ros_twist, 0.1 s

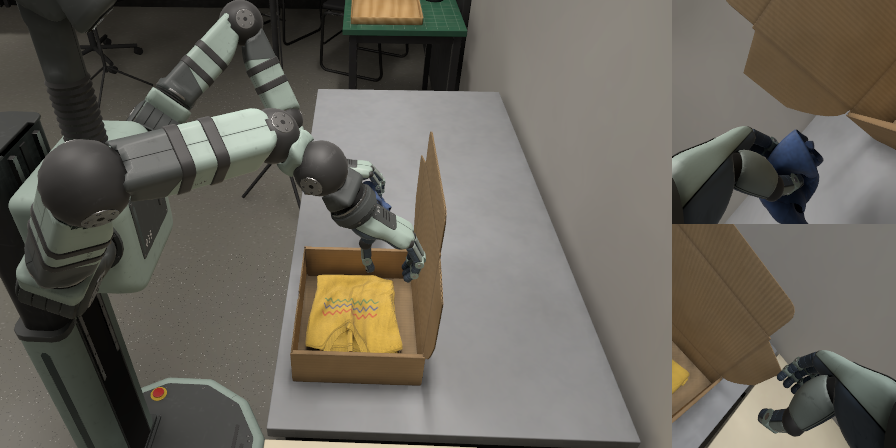R 549 -172 1128, 0 0 -100, 100 1 0, 40, tips 12 13 104, 18 65 105, 3 66 105, -10 66 102. L 533 280 925, 46 1 -89, -89 -2 -46, 13, tips 12 -27 105, 18 -52 105, 3 -52 106, -10 -52 103. Base. Camera 505 -791 1702, -4 78 -63, 100 5 0

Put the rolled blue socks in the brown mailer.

right_twist: {linear: {x: 0.001, y: -0.004, z: -0.001}, angular: {x: 0.00, y: 0.00, z: 0.00}}
right_gripper: {position: 0.040}
right_thumb: {thumb_x: 0.000, thumb_y: 0.000, thumb_z: 0.000}
right_index: {index_x: 0.000, index_y: 0.000, index_z: 0.000}
right_middle: {middle_x: 0.000, middle_y: 0.000, middle_z: 0.000}
right_ring: {ring_x: 0.000, ring_y: 0.000, ring_z: 0.000}
left_twist: {linear: {x: 0.022, y: -0.137, z: 0.014}, angular: {x: 0.00, y: -0.06, z: 0.00}}
left_gripper: {position: 0.000}
left_thumb: {thumb_x: 0.000, thumb_y: 0.000, thumb_z: 0.000}
left_index: {index_x: 0.000, index_y: 0.000, index_z: 0.000}
left_middle: {middle_x: 0.000, middle_y: 0.000, middle_z: 0.000}
left_ring: {ring_x: 0.000, ring_y: 0.000, ring_z: 0.000}
cmd_vel: {linear: {x: 0.000, y: 0.000}, angular: {z: 0.00}}
